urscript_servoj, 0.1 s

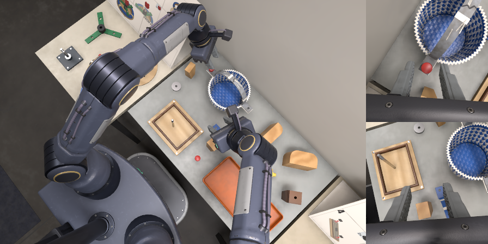R joints -11 27 9 99 7 45 114, 470 -14 1011, 10 52 -85, 98 -20 -1, 46. L joints -22 49 -43 70 38 63 94, 622 169 962, 19 -36 -91, -88 -47 0, 36. Torso joints 498. Base. Camera 280 -59 1805, 14 15 -98, 75 -66 0
servoj([-0.1863, 0.4683, 0.1500, 1.7332, 0.1286, 0.7916, 1.9889]) # right
rq_move(148) # right
servoj([-0.3865, 0.8587, -0.7471, 1.2217, 0.6692, 1.0965, 1.6421]) # left
rq_move(170) # left
set_torso([0.498])
set_base([0.000, 0.000, 0.0000])

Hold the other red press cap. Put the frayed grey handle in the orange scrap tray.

servoj([-0.1822, 0.5976, 0.1602, 1.5015, 0.1279, 0.9168, 1.9389]) # right
servoj([-0.3865, 0.8586, -0.7471, 1.2215, 0.6691, 1.0974, 1.6422]) # left
set_base([0.000, 0.000, 0.0001])
